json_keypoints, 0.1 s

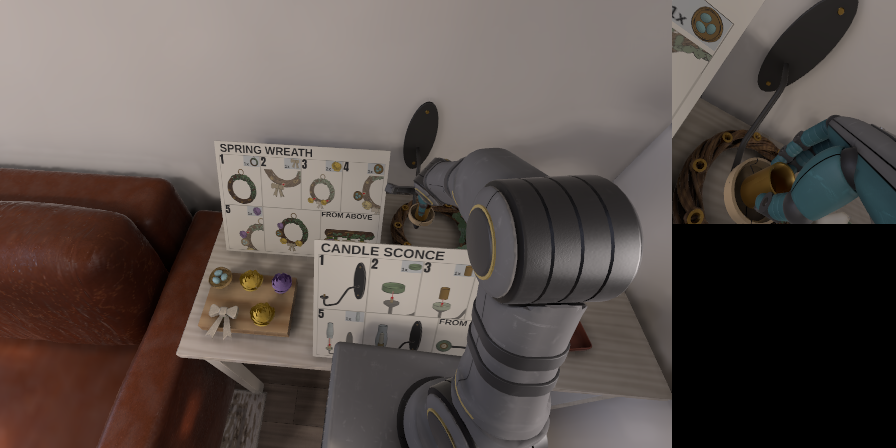R 496 18 192, -1 0 -100, 94 -33 -1, 23, tips 13 20 105, 18 56 105, 4 55 106. Base. Camera 11 167 777, 57 7 -82, 12 -99 0
{"arm": {"points": [497.4, 17.7, 312.0, 475.8, 25.2, 192.3, 516.7, 10.7, 191.8], "thumb": [12.8, 19.9, 104.6], "index": [17.7, 56.2, 105.1], "middle": [3.7, 55.4, 105.6]}, "base": [0.0, 0.0, 0.000]}

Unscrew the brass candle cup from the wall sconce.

{"arm": {"points": [496.3, 18.1, 311.8, 481.8, 19.6, 191.8, 510.4, 17.1, 191.8], "thumb": [13.0, 35.4, 100.4], "index": [17.1, 46.3, 102.1], "middle": [3.6, 49.8, 104.1]}}
